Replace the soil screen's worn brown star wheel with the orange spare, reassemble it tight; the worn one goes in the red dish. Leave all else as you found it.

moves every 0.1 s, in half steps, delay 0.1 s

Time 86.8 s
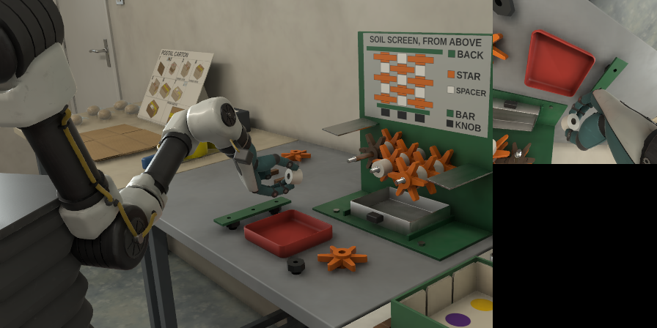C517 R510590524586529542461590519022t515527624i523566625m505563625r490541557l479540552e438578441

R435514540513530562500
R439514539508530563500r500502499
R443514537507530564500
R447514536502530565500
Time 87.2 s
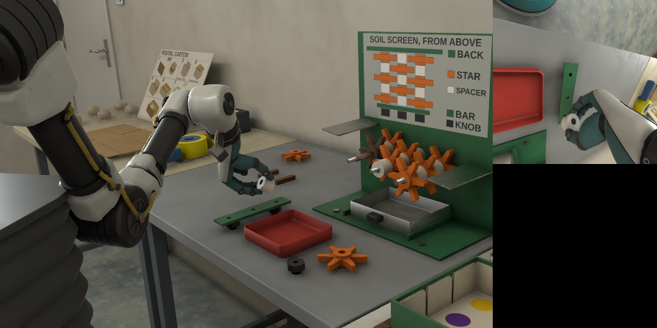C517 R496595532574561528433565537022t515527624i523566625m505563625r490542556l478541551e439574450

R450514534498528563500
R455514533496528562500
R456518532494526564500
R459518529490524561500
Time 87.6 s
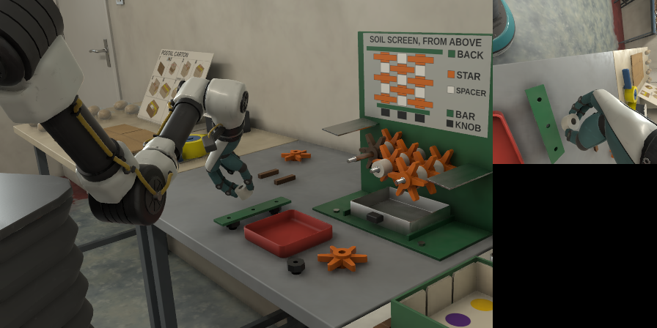C517 R485600539546588515421532551022t515527624i523566625m505563625r490543556l478541551e445568457

R463520527488522558500
R469522522488518548500
R479528515491512536500
R487528507495506521500
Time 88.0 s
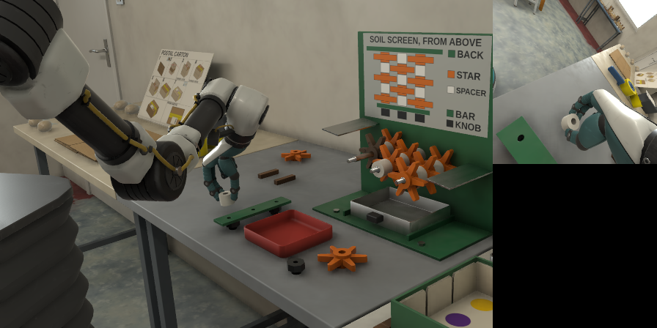C517 R476605544509600502422506562022t515527624i523566625m505563625r490543556l478541551e453561462

R494526502
R497516500501502502500t501510498i499495499m500495498
R497506500502504499500t500501500i500499500m500499500
R498502497500504500500t500498500i500502500m500502500
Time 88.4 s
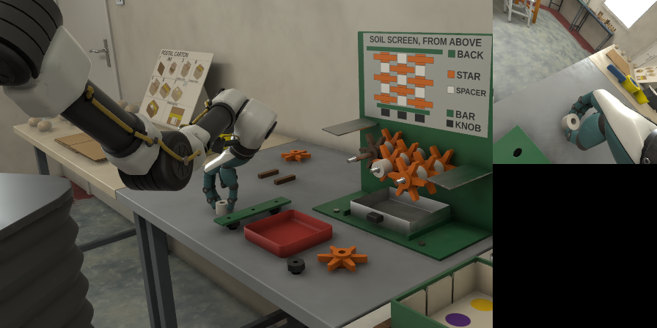C517 R475610545500600500424500564023t515527624i523566625m505563625r490543556l478541551e455559464

Rt500496500i500504500m500505500
R499500498t500493500i500508500m500511500r500499502l500499501
Rr500496503l501497503
Rt500497500m501505500r500499505l501498505
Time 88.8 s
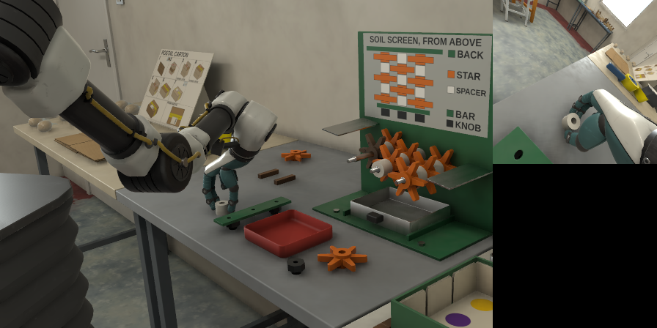C517 R475611545499600500425500566033t515522624i523571625m505569625r490543556l478541551e455559463

R497492500i500501500r500499504
R497478500r500501505l500500502
R499460498501500494500t500495500i500505500m500506500l500500502
R504450492506494478500t500490500i500510500m500510500r500500502
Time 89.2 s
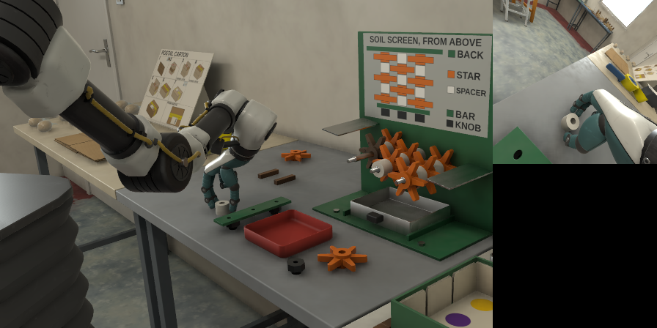C517 R475610545500600500425500566040t515519624i524575625m506574625r490541562l479539556e455559464

R510450483511486457500r500500502l501500502
R520458476513480443500
R531464471513476436500r500500502l500500502
R540470466509472434500r500499501
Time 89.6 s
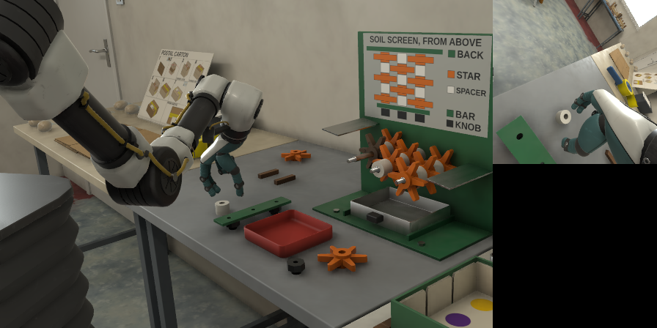C517 R478601543524597508422514560059t515510624i524584625m506583625r490541565l479539558e449564460

R546472464504472433500
R552476463500472436500
R557478459498470435500
R563480457496468436500
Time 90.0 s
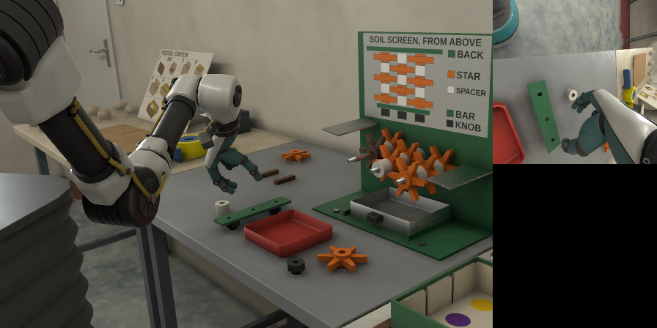C517 R489595537560577520425546547060t515509624i524584625m506584625r490540566l478539560e441570455

R566480458492468437500
R572482456490470438500
R575482453485470439500
R578482451484472440500
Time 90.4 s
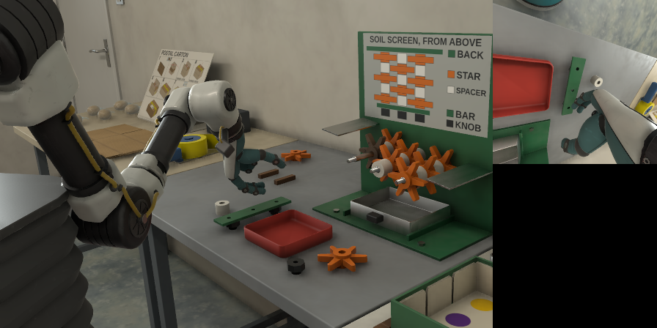C517 R504591529582547534443577530060t515509624i524584625m506584625r490540566l478539560e439575447

R580482454482472441500
R586484452480472445500
R592484456479474446500
R598486469480478452500
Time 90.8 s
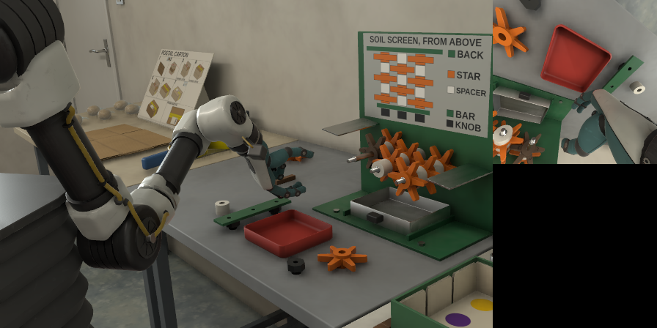C517 R521587520587517547475596511060t515509624i524584625m506584625r490540566l478539560e445579436

R599488487485482462500
R597490514491488477500
R585494540
R568496547
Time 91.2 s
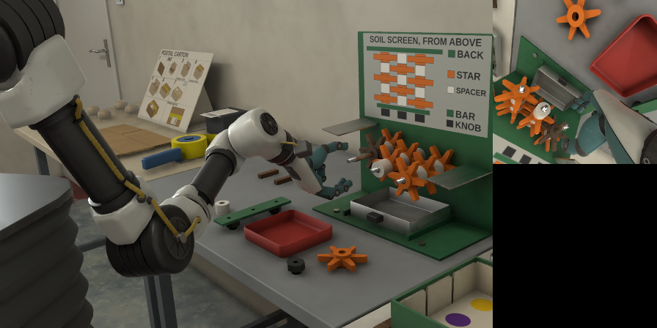C517 R541584518582500557501600498060t515509624i524584625m506584625r490540566l478539560e458577430

R556496543t500506500i500495500m500495500
R542496531
R531496522t500505500i500495500m500495500
R515496511501500502500t500504500i500495500m500496500
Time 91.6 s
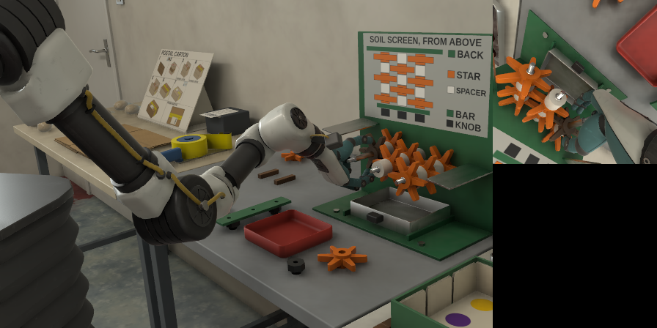C517 R553584526582500557502600498052t515513624i524581625m506580625r490540566l478539560e465570440

R502496503502500503500t500504500i500495500m500496500
R497496500t500499500i501500500m500499500
Rt501507500i500498500m500498500r500500499l501500499
Rt501516498i499494499m500494499r500500497l501500497
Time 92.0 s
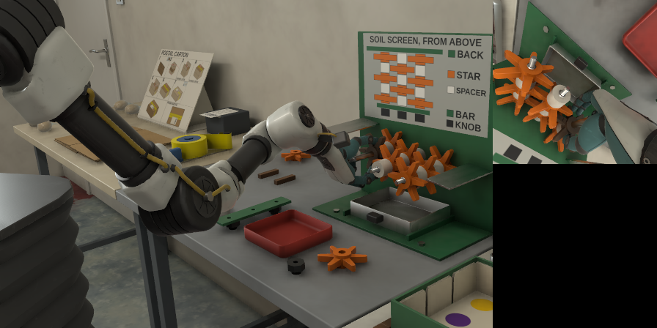C517 R556584528582500557500600499047t515515624i524577625m506577625r490540566l478539560e466568442

Rt501522496i499490499m499491498
Rm499491498r500500497l501500497
R495498496496500498500t501521495i500488498m499488497r500500497
R491498494489500491500r500500497l501501498
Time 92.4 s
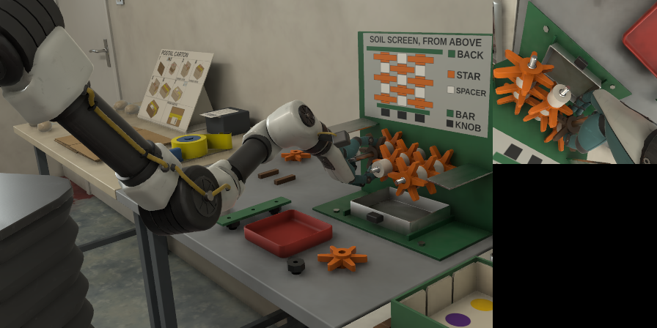C517 R556584528582500557500600499042t515519624i523575625m507576625r490540563l479539556e466568443

R487498492479500485500r500500497l500500498
R487496492475500483500r500500497l500500498
R486496491481500487500
R483496487t502522495r500501498l500501498
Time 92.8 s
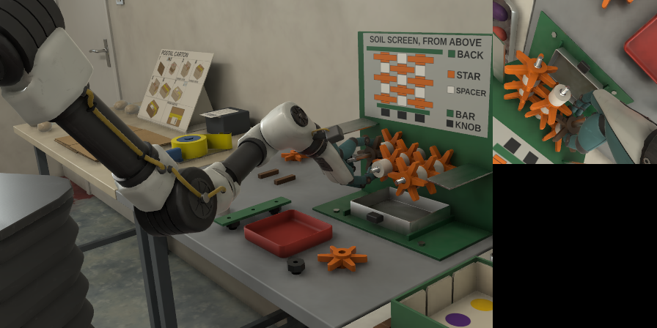C517 R554584527582501557508599488041t515519624i523574625m507574625r491540559l479539554e464569444

R483496487
R490496493
Rr499501499l500501499
R497496500
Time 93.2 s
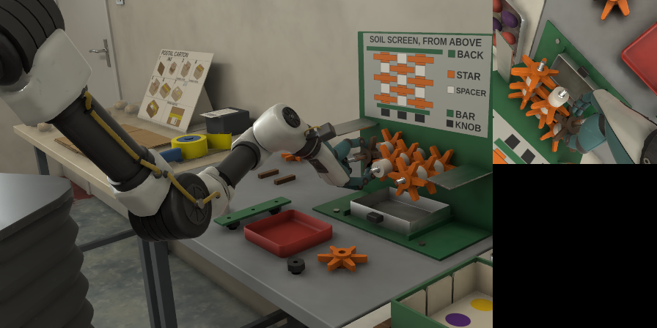C517 R552584525582501557511598484041t515519624i523574625m507574625r491541557l479540552e462571442

hold
R495496496i500490498r500501499l500501500
R482496488
R464496477
R443496462
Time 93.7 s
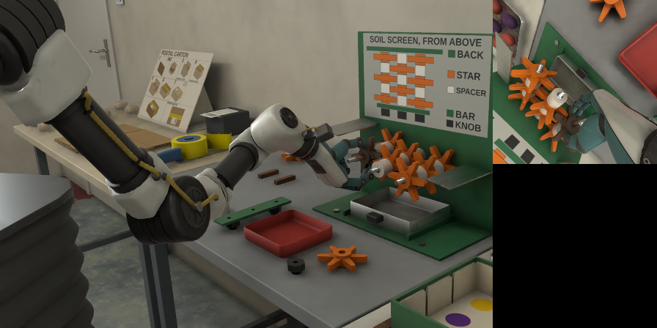C517 R550584524582501557511598484041t515519624i523574625m507574625r490542556l478542551e462571441

R429496453502502499500
R422498450510508507500
R424498456523516518500
R439498470537524530500
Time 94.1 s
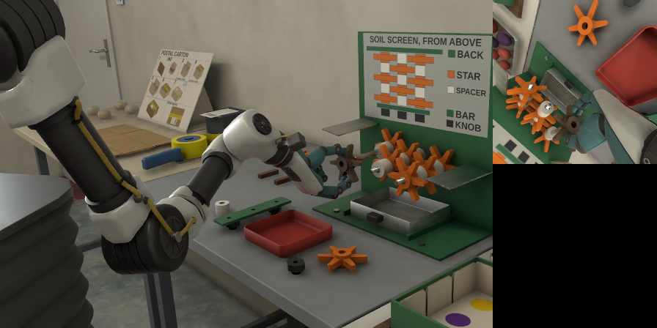C517 R536584515584501555507599488041t515519624i523574625m507574625r490542556l478542551e454578432

R456500483545530539500
R466502490547534545500
R469502495547536548500
R469500495545538549500
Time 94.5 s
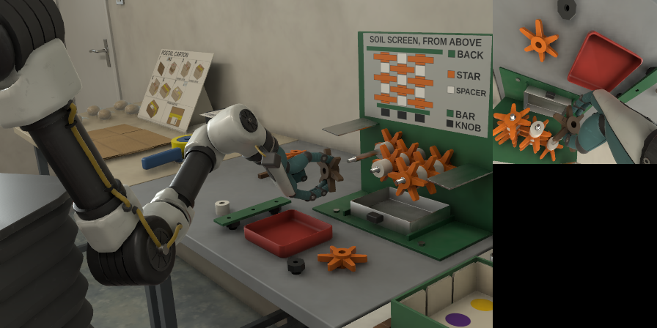C517 R528586510592512538480596518041t515519624i523574625m507574625r490542556l478542551e450580428

R471498494545538549500
R471498494541538550500
R474500494539538551500
R475500496536538553500
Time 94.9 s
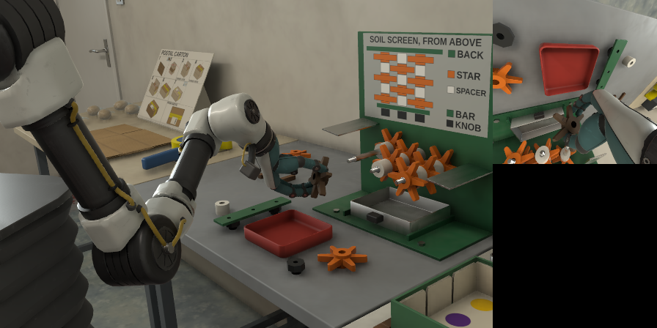C517 R522587508591535520459575552041t515519624i523574625m507574625r490542556l478542551e452580427

R475500493534538554500
R478500494530538555500
R480502492527538554500
R480502492524538557500
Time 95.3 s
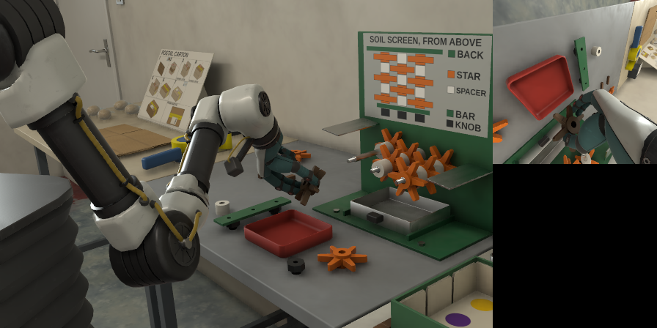C517 R518589507576564509454544577041t515519624i523574625m507574625r490542556l478542551e459578424

R480504492521538556500
R480504492518538559500
R480506492516538560500
R483510493513540562500
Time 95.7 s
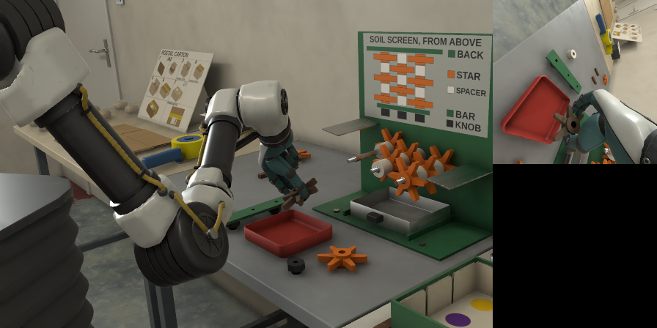C517 R513592505547588503465516592041t515519624i523574625m507574625r490542556l478542551e469574417

R484514492510540562500
R485518493504536556500
R488522494501528546500
R492514499501516529500
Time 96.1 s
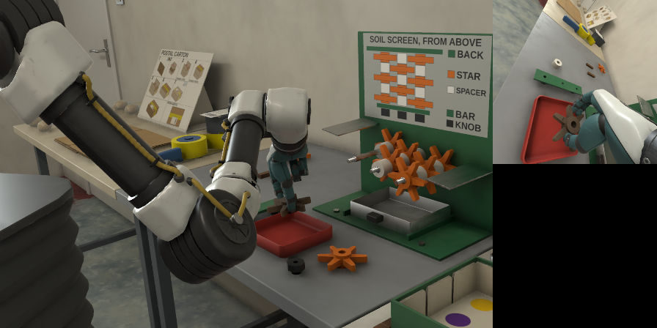C517 R509596504509600500487501599041t515519624i523574625m507574625r490542556l478542551e478569410

hold
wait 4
R497498500
hold
hold
